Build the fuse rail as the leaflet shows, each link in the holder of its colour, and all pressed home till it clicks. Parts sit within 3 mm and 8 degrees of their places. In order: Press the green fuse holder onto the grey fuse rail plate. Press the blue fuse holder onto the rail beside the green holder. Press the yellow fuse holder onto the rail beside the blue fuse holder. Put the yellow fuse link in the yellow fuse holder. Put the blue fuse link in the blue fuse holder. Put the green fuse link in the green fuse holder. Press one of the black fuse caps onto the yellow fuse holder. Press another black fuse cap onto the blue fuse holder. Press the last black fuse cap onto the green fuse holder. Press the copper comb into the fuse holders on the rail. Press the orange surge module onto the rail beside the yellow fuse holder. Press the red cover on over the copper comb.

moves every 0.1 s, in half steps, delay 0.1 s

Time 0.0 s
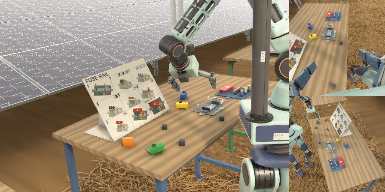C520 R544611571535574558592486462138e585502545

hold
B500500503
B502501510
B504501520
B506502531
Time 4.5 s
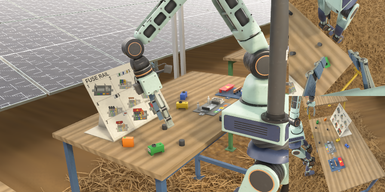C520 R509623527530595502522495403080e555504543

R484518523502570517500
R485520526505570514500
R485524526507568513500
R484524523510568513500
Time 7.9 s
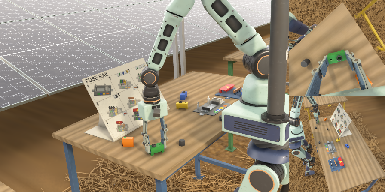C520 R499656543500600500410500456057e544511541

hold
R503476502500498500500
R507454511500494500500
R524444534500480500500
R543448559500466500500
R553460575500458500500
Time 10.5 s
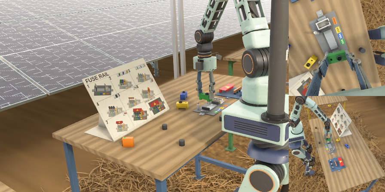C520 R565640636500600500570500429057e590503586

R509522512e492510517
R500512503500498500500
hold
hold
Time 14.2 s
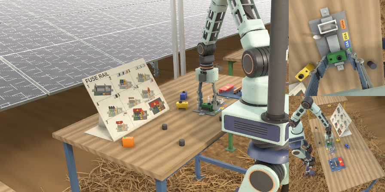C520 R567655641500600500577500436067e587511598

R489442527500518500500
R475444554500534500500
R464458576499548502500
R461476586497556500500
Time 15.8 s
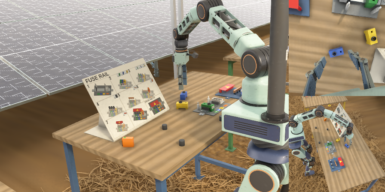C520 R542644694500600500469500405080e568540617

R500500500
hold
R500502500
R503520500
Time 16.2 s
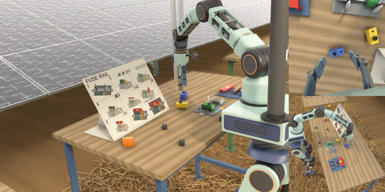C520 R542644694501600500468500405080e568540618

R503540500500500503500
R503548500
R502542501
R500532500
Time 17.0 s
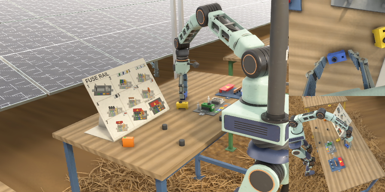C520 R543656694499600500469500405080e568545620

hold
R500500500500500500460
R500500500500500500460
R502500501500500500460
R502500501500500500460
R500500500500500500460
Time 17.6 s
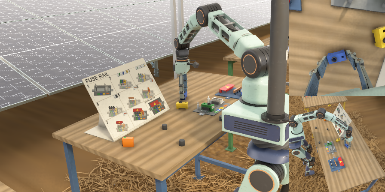C520 R543656694499600500469500405060e568545620

R500500500500500500490
R500500500500500500490
R500502500500500500490
hold
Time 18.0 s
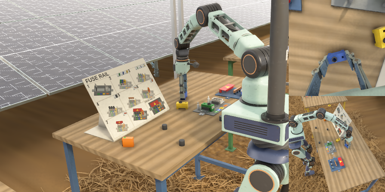C520 R543656694499600500469500405057e568545620

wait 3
R500478497500502500500
R505456491500510500500
R515446474500530500500
R527450455498552499500e495436458
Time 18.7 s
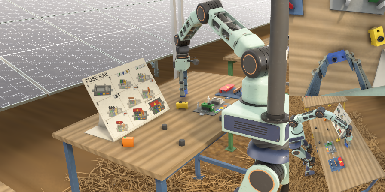C520 R544650693499600501463500407057e568542619

R534462448498562499500
R534474443498566499500
R534484443498566499500
R534486443498566499500
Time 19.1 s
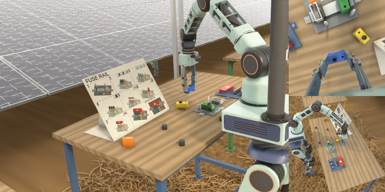C520 R551643681499600501424500435057e568528609

R534488443497566500500
R534490443497566500500
R534494443498566499500
R533496445498566499500
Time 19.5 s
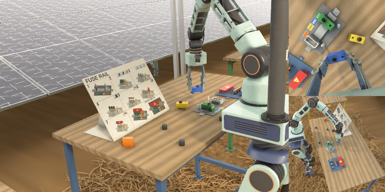C520 R558641669499600501402499479057e568519600

R534496443498566499500
R534498443498566499500
R533500445500564500500
R531504448498562499500
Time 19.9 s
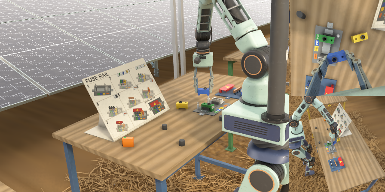C520 R566640656499600501404499530057e568512591

R527510455498554499500
R522514466500542500500
R514518478500526500500
R506518489498512499500
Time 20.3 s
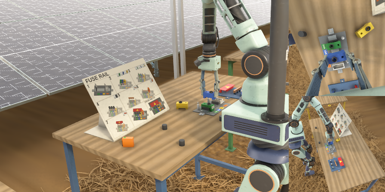C520 R571643647499600502422498562057e568509586

R501514496
hold
hold
hold
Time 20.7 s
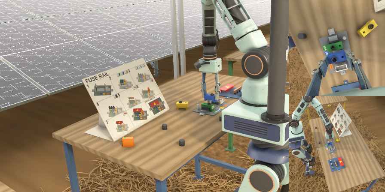C520 R572645646500600501424500565057e567510587

R499504502
R499510502
R500516500
R500520500
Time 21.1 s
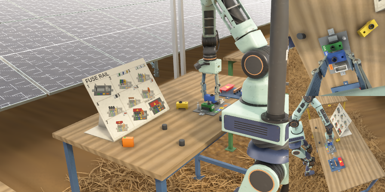C520 R572646647500600501423500564057e566511588

R501524498
R498528499
R498528499502500501500
R500528500e490516515
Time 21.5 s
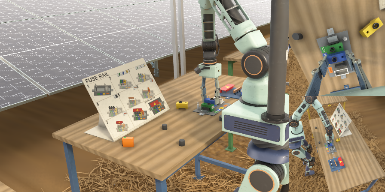C520 R572651646500600501424500564057e565513591

R500528500e490516515
R500530500
R500532500
R500530500
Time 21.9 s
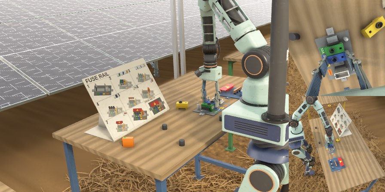C520 R572655646499600502423498564057e564515593

R500528500
hold
hold
R500512500
R500500500
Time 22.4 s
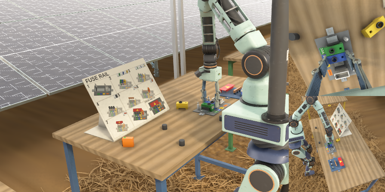C520 R572655646500600502423499564057e564516594

R500496500
hold
hold
R499498502500500500510
R499500502
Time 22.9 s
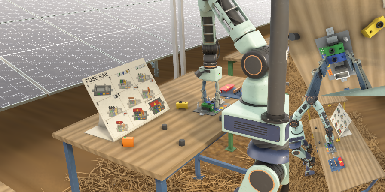C520 R572655646499600501424499564057e564515593

hold
hold
hold
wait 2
R501476498
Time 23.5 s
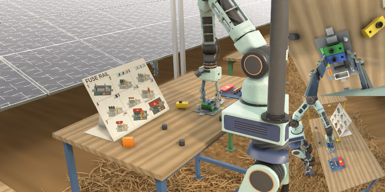C520 R571655647499600501423499564067e564515593

R496452502500498500513
R471440508500488500500
R442444516498478499500
R419458523498470499500
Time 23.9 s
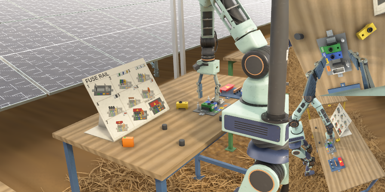C520 R567645648499600501420499560080e565512588

R409476525500466500500
R408490527500466500500
R412498525500466500500
R423508521500470500500
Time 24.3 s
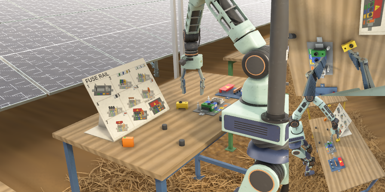C520 R550640652500600501409500541080e559513586

R439514516500478503500
R464518510500486503500
R486520505
R496512502
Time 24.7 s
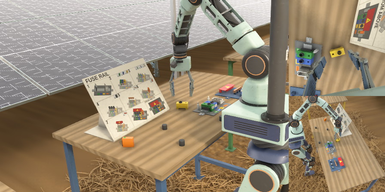C520 R537643656500600500403500524080e554518589

hold
hold
R502520501500498500500
R503542502
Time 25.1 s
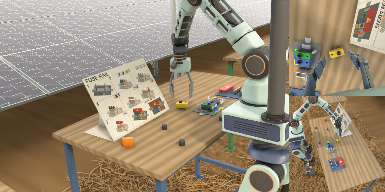C520 R536644656499600501403499524080e554519590

R500550503
R500544500
R500532500
R500520500
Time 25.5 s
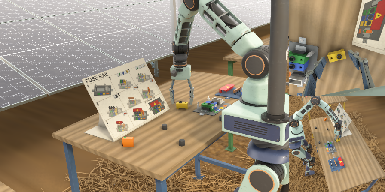C520 R537654656500600500403499523080e552524594

R500508500
hold
hold
hold
R500500500501498498460
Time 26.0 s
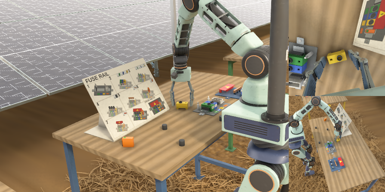C520 R537656656499600501403499523080e552525595

R500502500501498498460
R500502500500500500460
R500500500500502500460
R500498500500500500460
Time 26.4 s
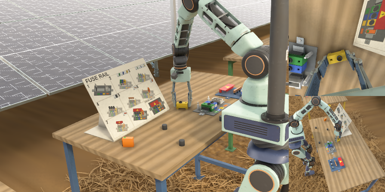C520 R537656656500600501403500522057e551525595

R500500500500500500490
R502500501500500500490
R500500500500500500490
hold
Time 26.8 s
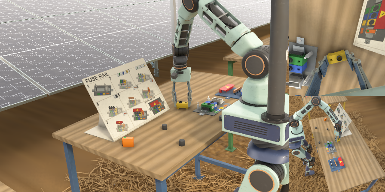C520 R537656656500600501403500522057e551525595

R500500500
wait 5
R503476500500494500500
R508452499500484500500
R520448498500462500500
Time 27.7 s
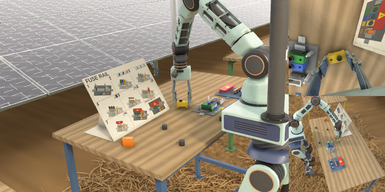C520 R537655656500600501402500521057e552524594

R531462496500442500500
R535474497500432500500
R537480496500430500500
R535486494498430499500
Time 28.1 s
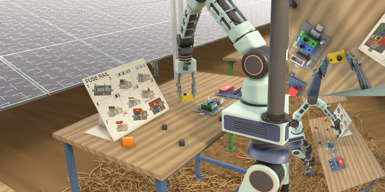C520 R544645656499600501403500476057e560517592

R537488496498430499500
R537490496498430499500
R535490497500430500500
R535492497500430500500
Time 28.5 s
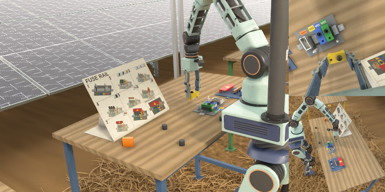C520 R552643655500600501429500430057e570513593

R537494496500430500500
R537496496500428500500e531490499
R535496494500430500500
R535496494500430500500
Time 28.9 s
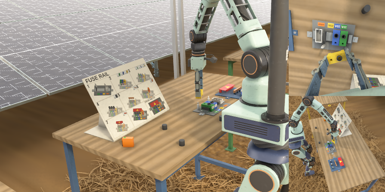C520 R560642654499600501475500403057e578510594

R535496497500430500500
R535498497500430500500
R537500496500430500500
R537502496500430500500
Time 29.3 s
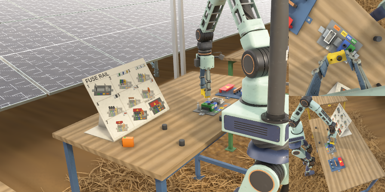C520 R568641653499600500528500404057e586509594

R535504497501432498500
R530506498501442498500
R524510496500452500500
R515516497500468500500
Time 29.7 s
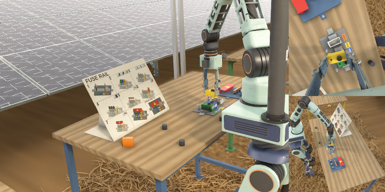C520 R575642652500600500568500427057e592508595

R508518499500484500500
R503510500500494500500
hold
R500500500
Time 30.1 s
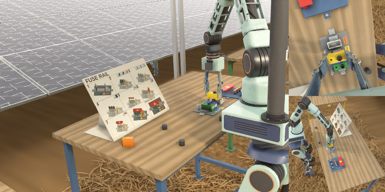C520 R576645652500600500577500436057e595509597

hold
hold
R500506500
R500512500497500500500
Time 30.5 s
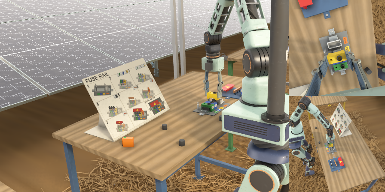C520 R576645652500600500577500436057e595509597

R500516500
R500516500
R500516497
R498516499
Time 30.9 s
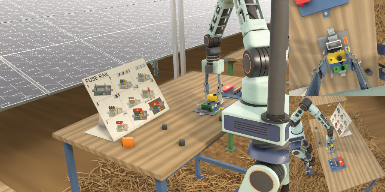C520 R576649652500600499577500436057e595511599

R498518499
R500520500
R500524500
R502526501
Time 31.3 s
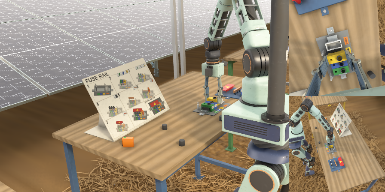C520 R576652652500600499576500436057e594513602

R500526500
R500530500
R500532500
R500528500500500500500
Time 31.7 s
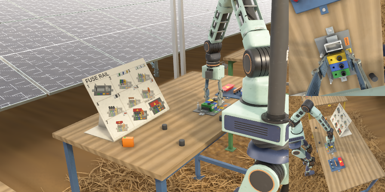C520 R576656652500600500577500436057e593515604

hold
hold
R500514500
R500500500
R500496500
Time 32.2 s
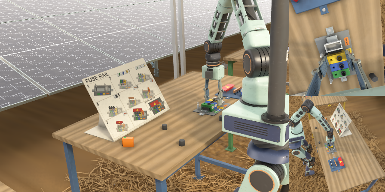C520 R576656652500600500577500436057e593515604

hold
hold
R500498500500500500510
R500500500
hold
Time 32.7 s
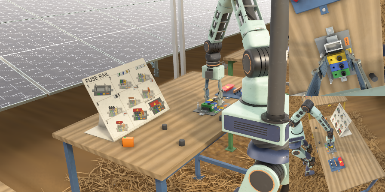C520 R576655652500600500577500436059e594514603

hold
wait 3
R500482500
R500458500
R500440500
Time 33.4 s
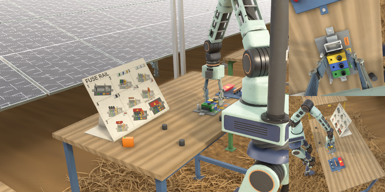C520 R576654652500600499577500436067e594514603

R502430501
R502436501
R500448500
R499464502
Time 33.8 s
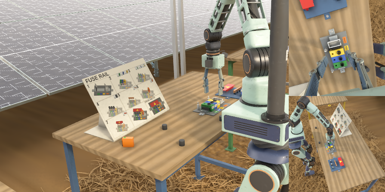C520 R577640652500600500577500436067e596507594

R500478500
R500490500
hold
hold
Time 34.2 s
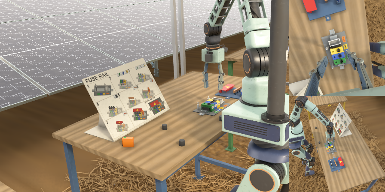C520 R577634652500600500576500436067e596505591

hold
B496502500
B485507500
B471514500
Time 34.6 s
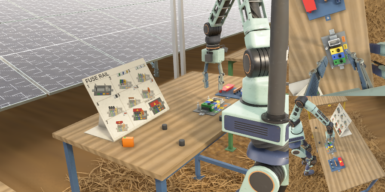C520 R577635651500600499576500436067e597505590

B460520499
B457522499
B462519500
B474513500
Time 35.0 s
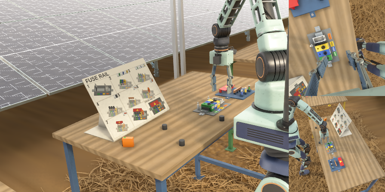C520 R584634633500600500576500435067e603505575

B489506500
hold
hold
hold
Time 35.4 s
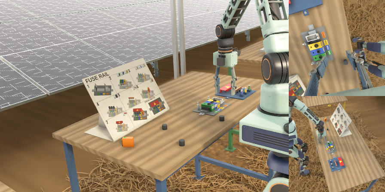C520 R586634629500600500576500435067e606505567

hold
hold
R509484515505498497461
R522468530509498492500
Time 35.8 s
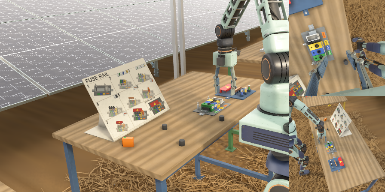C520 R586634629500600500577500436067e606505567

R538470555515496487500
R555484579523494480500
R562494589527492478500
R563496592529492479500
